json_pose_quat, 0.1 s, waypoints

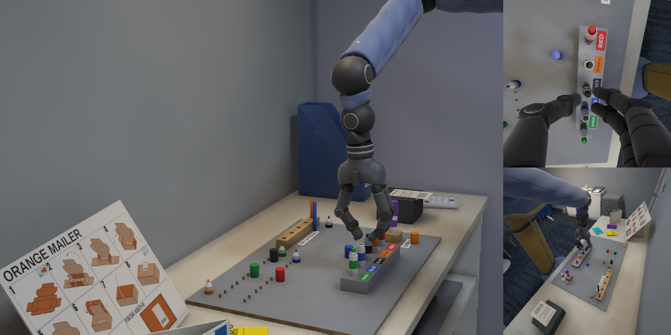R 595 -291 112, -8 1 -100, -95 29 8, 18, tips 0 -21 177, 15 20 178, -15 18 178. Base. Camera 586 1161 603, 18 -96 -23, -98 -18 -3
{"arm": {"position": [0.595, -0.291, 0.112], "rotation": [0.030, 0.593, -0.804, -0.030], "gripper": 0.018, "thumb": [0.000, -0.021, 0.177], "index": [0.015, 0.020, 0.178], "middle": [-0.015, 0.018, 0.178]}, "base": [0.000, 0.000, 0.000]}

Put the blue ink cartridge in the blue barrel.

{"arm": {"position": [0.601, -0.301, 0.145], "gripper": 0.019, "index": [0.015, 0.019, 0.178], "middle": [-0.015, 0.019, 0.178]}, "base": [0.000, -0.001, 0.000]}
